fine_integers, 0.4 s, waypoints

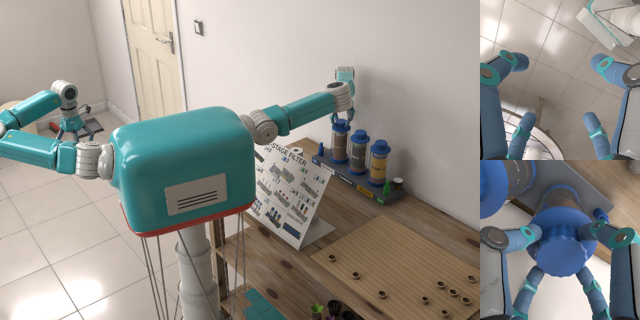R 285 -768 225, 0 0 -100, 100 6 0, 53, tips 0 -32 123, 33 0 123, 0 33 123, -33 0 123. L 355 294 346, 0 0 -100, -9 -100 0, 80, tips 0 46 123, 47 0 123, 0 -47 123, -46 0 123. Base. Camera -1408 338 1259, 80 -30 -52, -38 -92 -5
28505,-76797,22513,21466,22860,-22,5253,0,-3250,12303,3276,0,12320,0,3343,12272,-3320,0,12285,35514,29445,34633,31381,-1402,59,7967,0,4628,12286,4658,0,12296,0,-4679,12276,-4596,0,12267,0,0,0

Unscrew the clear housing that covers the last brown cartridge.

28501,-76743,22495,20112,24065,-29,3031,0,-2627,12302,2991,0,12336,0,2727,12270,-2725,0,12283,35496,29443,34635,31381,-1402,64,7969,0,4568,12285,4704,0,12296,0,-4712,12277,-4563,0,12268,-3,0,-2
